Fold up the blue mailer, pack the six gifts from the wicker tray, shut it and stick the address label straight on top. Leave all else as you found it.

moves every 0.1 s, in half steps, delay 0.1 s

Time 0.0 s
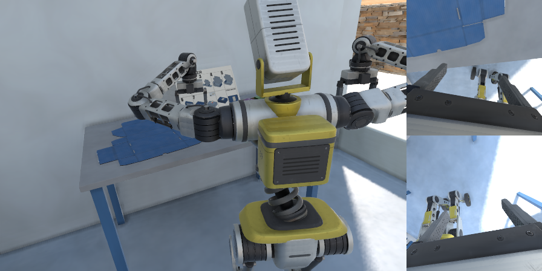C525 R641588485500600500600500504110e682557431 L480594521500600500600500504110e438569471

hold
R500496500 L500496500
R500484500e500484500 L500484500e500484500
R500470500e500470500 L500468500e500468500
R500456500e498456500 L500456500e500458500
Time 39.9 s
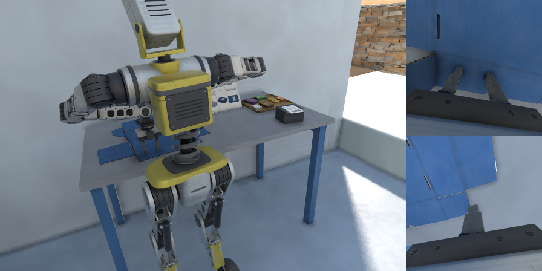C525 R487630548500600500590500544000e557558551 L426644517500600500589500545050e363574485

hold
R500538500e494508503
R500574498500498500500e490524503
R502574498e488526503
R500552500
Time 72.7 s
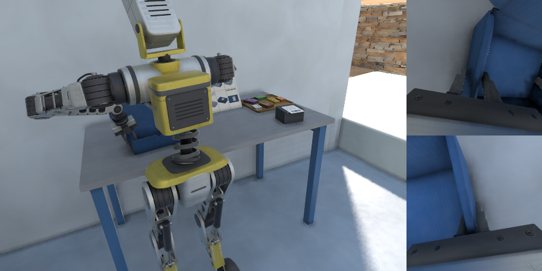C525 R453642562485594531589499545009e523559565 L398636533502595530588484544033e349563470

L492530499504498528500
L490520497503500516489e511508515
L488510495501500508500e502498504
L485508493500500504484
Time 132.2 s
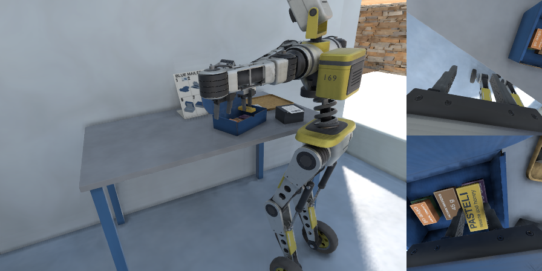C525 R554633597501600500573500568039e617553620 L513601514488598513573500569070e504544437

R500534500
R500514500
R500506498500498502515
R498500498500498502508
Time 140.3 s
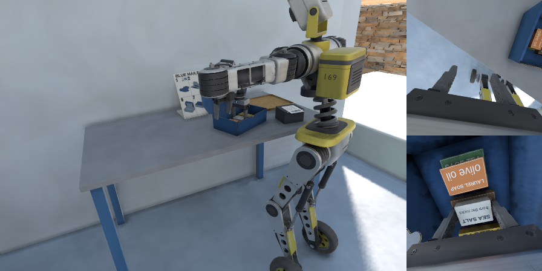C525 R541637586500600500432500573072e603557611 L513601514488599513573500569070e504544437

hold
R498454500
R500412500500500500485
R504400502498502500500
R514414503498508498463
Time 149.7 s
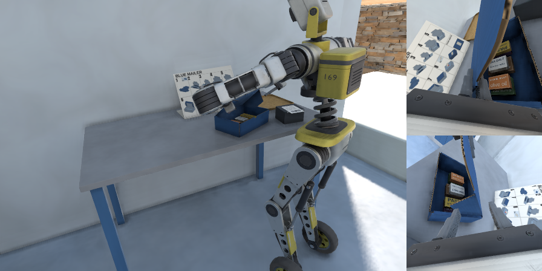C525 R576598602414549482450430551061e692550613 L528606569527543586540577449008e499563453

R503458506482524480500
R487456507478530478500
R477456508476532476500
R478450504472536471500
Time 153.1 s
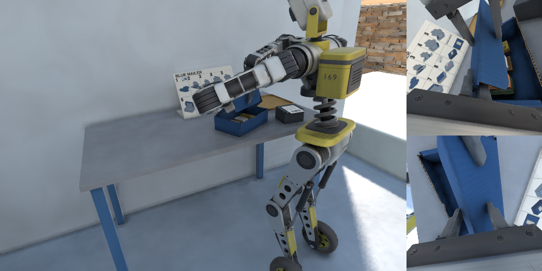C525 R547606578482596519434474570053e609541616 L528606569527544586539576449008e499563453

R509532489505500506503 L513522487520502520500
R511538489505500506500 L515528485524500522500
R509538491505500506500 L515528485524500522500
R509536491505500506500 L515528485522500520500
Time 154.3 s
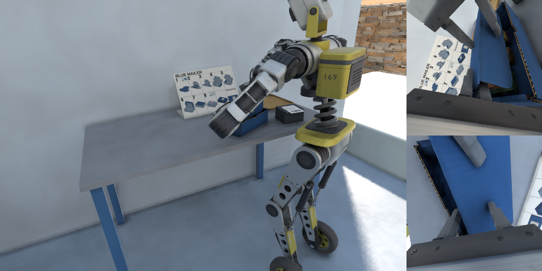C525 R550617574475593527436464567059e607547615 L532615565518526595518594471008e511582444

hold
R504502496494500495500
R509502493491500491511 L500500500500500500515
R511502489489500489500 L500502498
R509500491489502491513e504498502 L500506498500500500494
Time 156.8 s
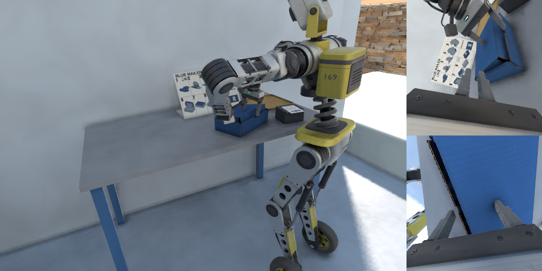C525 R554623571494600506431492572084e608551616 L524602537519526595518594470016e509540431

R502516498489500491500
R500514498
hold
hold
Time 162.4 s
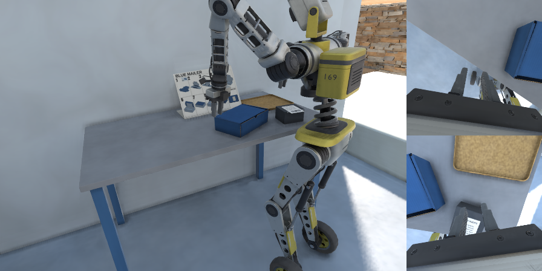C525 R607602614488598512572500569030e685544618 L507602518488599512572500569030e518489469

hold
B500500495
B500500484
B500500471
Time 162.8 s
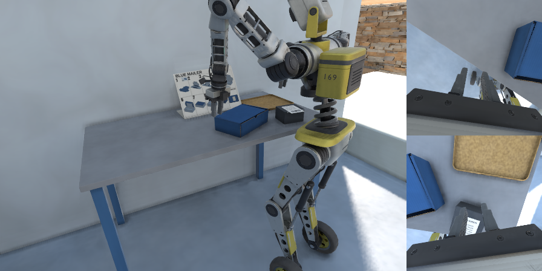C525 R609602614488598513574500568030e687544616 L507602520488599513574500568030e517489471

L500498502 B500500459
R502500500 B500500448
L500500502 B500500439
R502500500 B500500432
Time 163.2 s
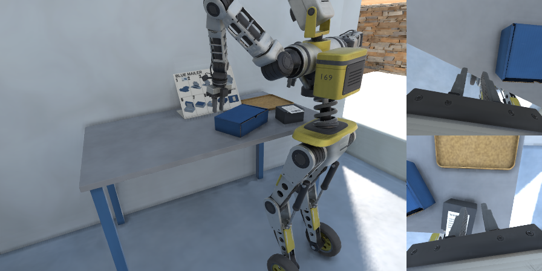C525 R626602614490598514583500556030e703544604 L510602537491599514583500556030e513489486

L502500502 B500500427
B500500424
B500500423
B500500424
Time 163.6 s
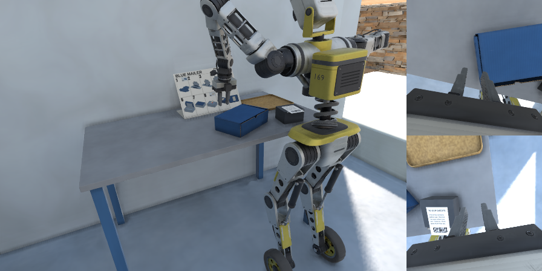C525 R650602609494598516593500536030e723544582 L520602560494599516593500536030e511489510

B500500428
B500500433
B500500440
B500500449
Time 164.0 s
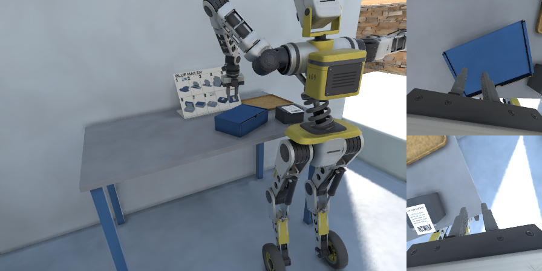C525 R670602600497598517599500516030e736544558 L534602578497599517599500516030e515489531

B500500460
L498500498 B500500472
R498500502 B500500485
L498500498 B497500495
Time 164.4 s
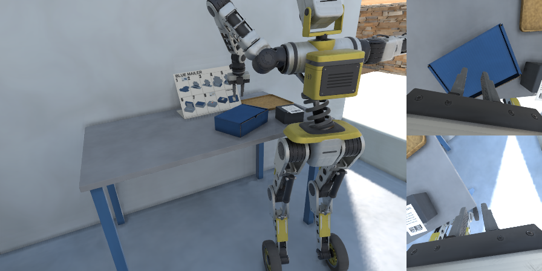C525 R678602594498598517600500507030e741544547 L540602585499599517600500507030e517489540

L498500500 B486500500
B470500501
B456500501
B447500500
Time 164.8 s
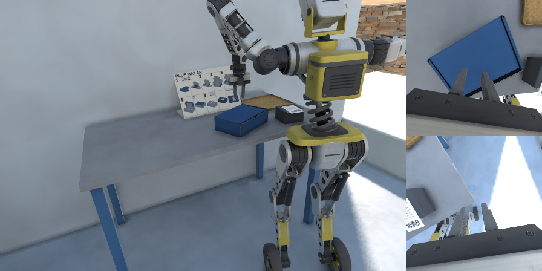C525 R679602580499599517600500507030e741544537 L541602571499599517600500507030e518489529

B445500500
B450500500
B460500500
B474500500
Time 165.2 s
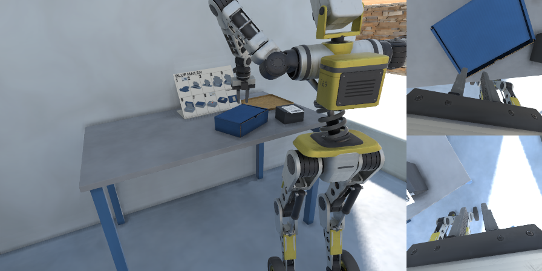C525 R680601561499598518600500507030e743544515 L542601552499598517600500507030e519489507

hold
hold
hold
hold
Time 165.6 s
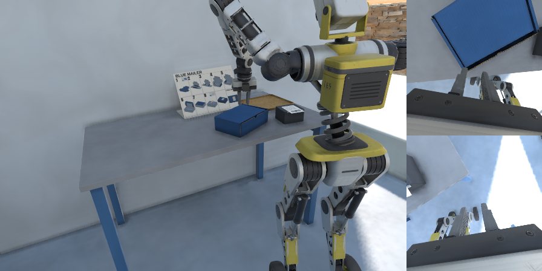C525 R680602560499598517600500507030e743544513 L542602550499599517600500507030e519489505

hold
hold
hold
R459506512498466502500
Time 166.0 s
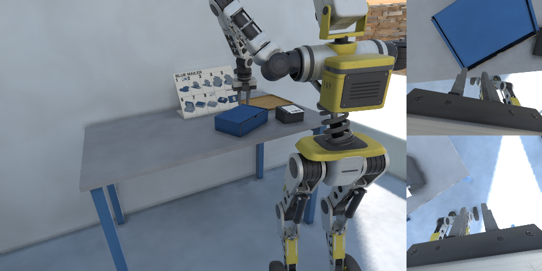C525 R680602560498599517600500510030e743544513 L542601550499599517600500507030e519489505

R416512521496432504500
R398510513502420498500
R402504501511422491500
R400502495510422483500e421486600
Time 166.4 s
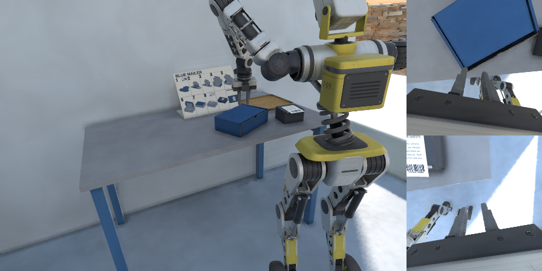C525 R658604562493598516577495563030e733544530 L542601550499599517600500507030e519489505

R396502499504422476500
R395504507506422476500
R401504511514422483500
R417502513525424492500
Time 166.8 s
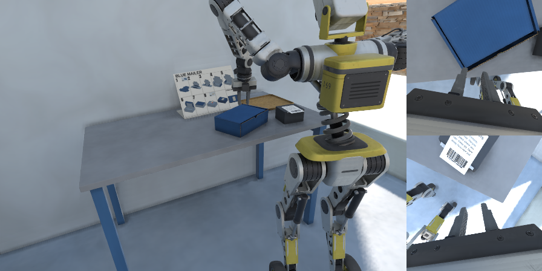C525 R639604563498598519534482592030e711541550 L542602550499599517600500507030e519489505

R430500516534426499500e464494521
R446496515544430506500e488496505 Le500500500
R457492514551436508500
R462490525555444511500
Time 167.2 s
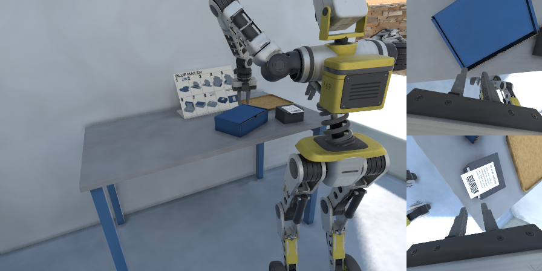C525 R625603567477585547482449584030e707540553 L542601550499599517600500507030e519489504

R463488535557450513500
R466484539557454513500
R475486534553458513500
R486492521535474509500
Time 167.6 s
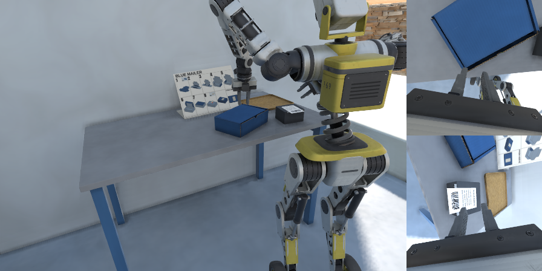C525 R619601574454562564466422552030e712547550 L542602550499599517600500507030e519489505

R497496508
hold
hold
hold
hold
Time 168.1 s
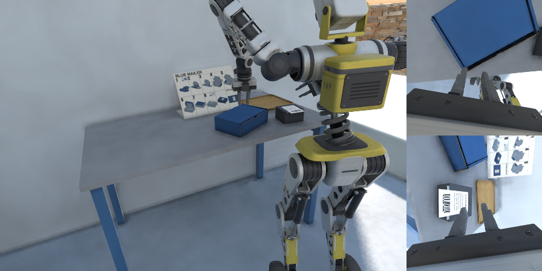C525 R618600575451557565466418546030e714548549 L542602550499599517600500507030e519489505

hold
R502500502
hold
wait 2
R507526487513500509500
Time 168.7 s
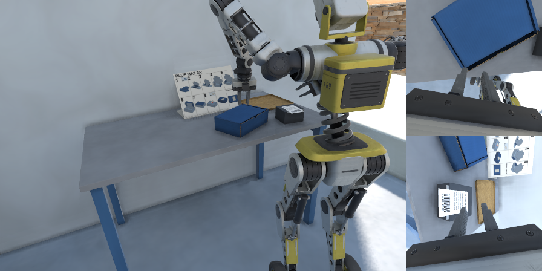C525 R619600575451557565466418546030e714548549 L542602550499599517600500507030e519489505

R515550471528498521500
R517560461534498525500e528604456
R517558463534500527500e518594453
R513558467532500525500
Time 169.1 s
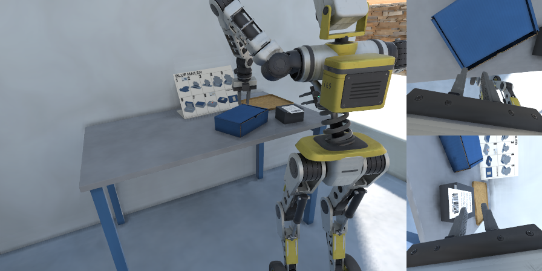C525 R622614568443529576483404523030e719568541 L542601550499599517600500507030e519489505

R508560477530498523500
R499554490525498518500
R492542503519498514500
R487528515513500509500
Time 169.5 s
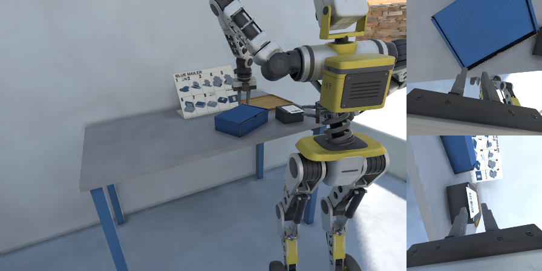C525 R622624566439509579494400507030e717581535 L542602550499599517600500507030e519489505

R484514523
R480504524
R480500526e480496518
R484498523
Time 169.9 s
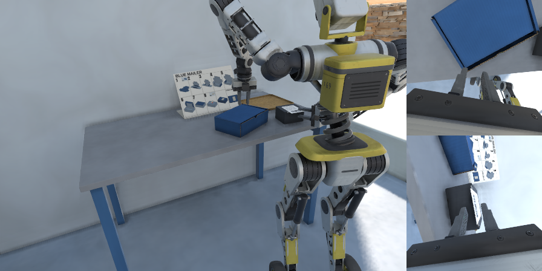C525 R618625572439507579495400505030e712583537 L542601550499599517600500507030e519489505

R491500513
R498500504500500500470
hold
hold
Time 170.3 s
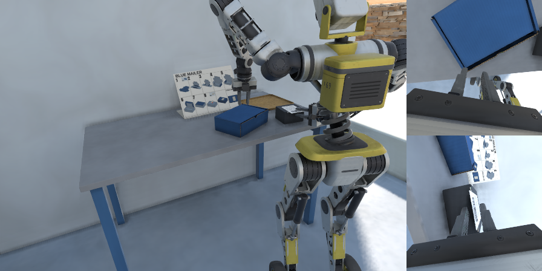C525 R617625573440507579496400506000e711583538 L542601550499599517600500507030e519489505

hold
hold
hold
R500496498
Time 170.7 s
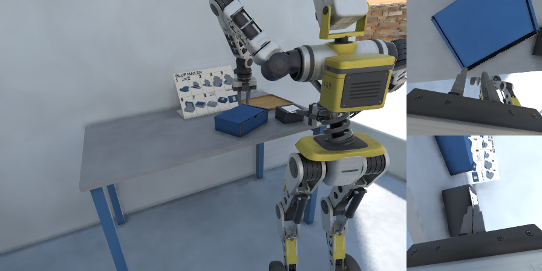C525 R617625573439506579497400505000e711583538 L542602550499599517600500507030e519489505

R502478496
R503460494
R502452496
R502450498
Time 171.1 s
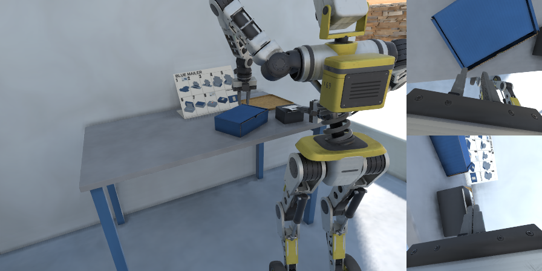C525 R618617572440507579495400506000e714580538 L542601550499599517600500507030e519489505

R502446496e515472507
R504440496e515468507
R505436494e518468504
R504444496e516474501
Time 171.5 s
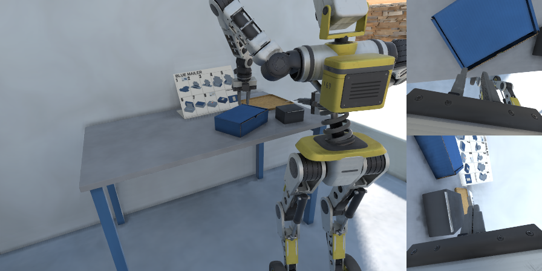C525 R619604571439507579495400506000e718574539 L542601550499599517600500507030e519489505

R502470498
hold
R500500500
hold
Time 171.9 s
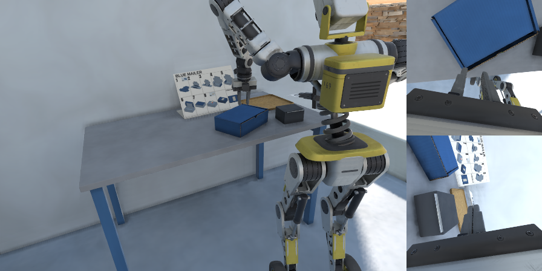C525 R619602571440507579495400505000e719572539 L542601550499599517600500507030e519489505

hold
hold
R498502500
hold
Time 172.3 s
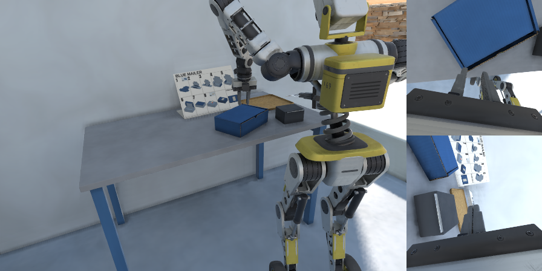C525 R619602571439507579495400505000e718572539 L542601550499599517600500507030e519489505

hold
hold
R468500501500492500500 L481490529494528501496e439546483
R433500504500484500500 L463482555490554501500e400586475
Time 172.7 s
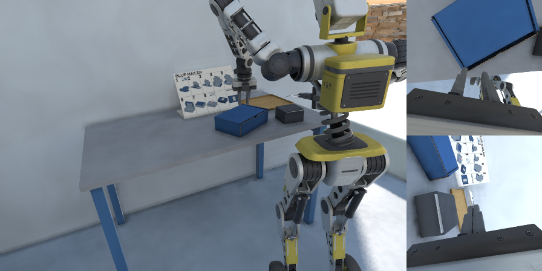C525 R617602571438507578496400505000e717573540 L541600552499599516600501499026e514493503

R411502504500478500500 L450480568486568501500e424582495
R411502504500478500500 L450476572486572505500
R413502505500478500500e439500535 L451472574485574507500
R411502504500478500500e437496533 L450474572487574507500
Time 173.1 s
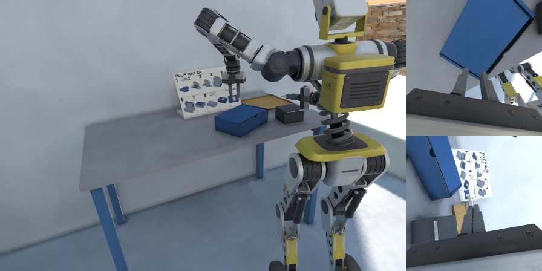C525 R595602572425507566495400504000e704574548 L529595569502600503583500444026e504506507

R407500504500476500500e437496529 L461484551492554505500
R409502502498476500500e438496525 L484492521498524504500
R411502502500478500500e436498521 L498498504
R411500502500478500500e436498517
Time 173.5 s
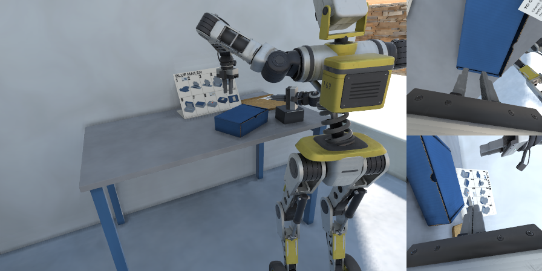C525 R577603573416506554494400503000e690573554 L525593574500600500572500430026e505508511

R411502502500478498500e437498513
R411502504500478498500e435500508
R413502505500478500500e435504504
R417504503500478500500e438510499
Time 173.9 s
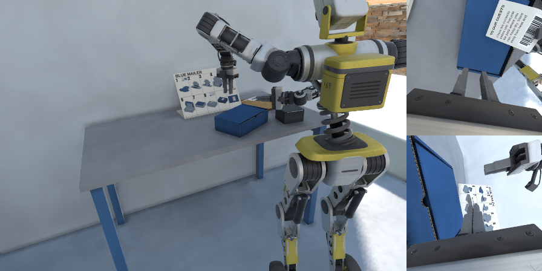C525 R558603574408507539494400502000e676574555 L525593574500600500572500430026e505508511

R442502501500484500500
R476502500
hold
hold
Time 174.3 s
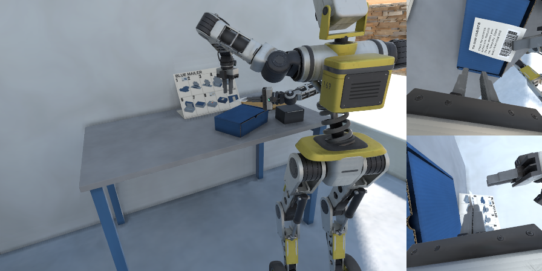C525 R550603574406507533494400502000e670575555 L525593574500600500572500430026e505508511

L500500500
hold
hold
L500500502
hold
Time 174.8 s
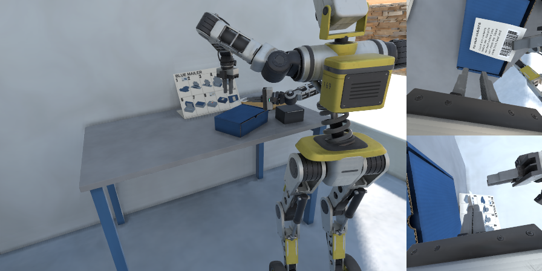C525 R550603574406507533493400502000e670575555 L525593574500600500572500430026e505508511

hold
R500522500
R498542500498500500500 L504504504
R498544500 L520530522
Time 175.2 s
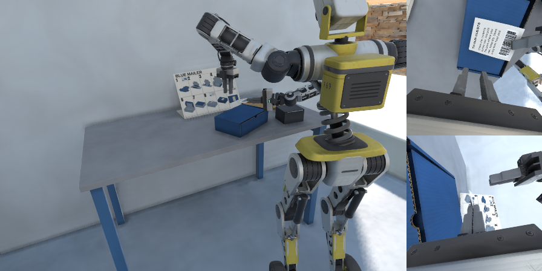C525 R550609574406507532493400503000e670579553 L526594575500600500572500431026e506508512

R500534502 L539560540
R500530502 L548574548
R500526500 L546574546500502500500e530546569
R500522498e495508494 L533572535e519550554
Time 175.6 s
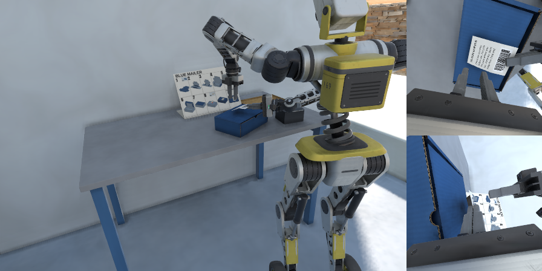C525 R550615574406507532493400503000e669584550 L535607584500600500571500430026e513515527

R500522498 L520568522
R500522500 L509560511
R500522500 L504554502
R500514500 L500542500
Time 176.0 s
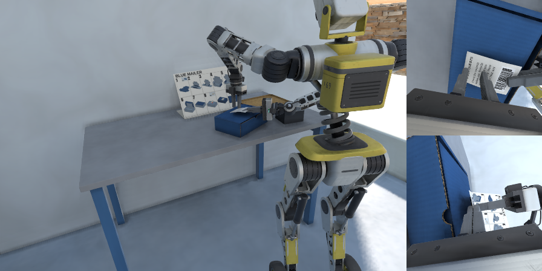C525 R550620574406507532493400503000e668586548 L537622587500600500571500430026e515523533

L500528500
L500514500
hold
hold
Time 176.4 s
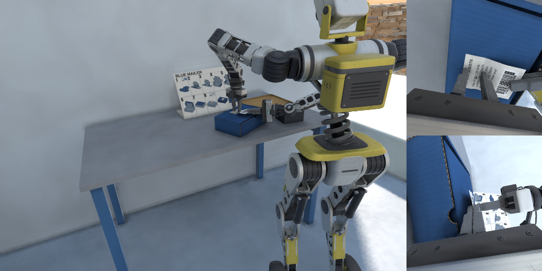C525 R550620574406508533493400503000e667587548 L538624587500600500571500430026e516524534

R500492502502500500516
R500486502
hold
R502498500500500500500
